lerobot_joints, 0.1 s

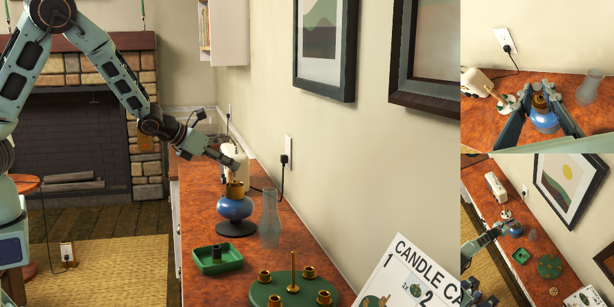R joints 25 27 34 124 24 -26 146, 653 46 212, 83 5 -55, 8 -100 3, 23. Torso joints 376. Camera 145 -1065 542, 40 88 -24, 91 -42 -3
{"j1.pos": 25.2, "j2.pos": 26.6, "j3.pos": 34.3, "j4.pos": 123.8, "j5.pos": 23.6, "j6.pos": -25.9, "j7.pos": 145.6, "grip.pos": 16, "t1.pos": 376.3}

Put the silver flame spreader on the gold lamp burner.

{"j1.pos": 25.3, "j2.pos": 26.6, "j3.pos": 34.4, "j4.pos": 124.2, "j5.pos": 23.4, "j6.pos": -26.2, "j7.pos": 145.8, "grip.pos": 9, "t1.pos": 376.3}
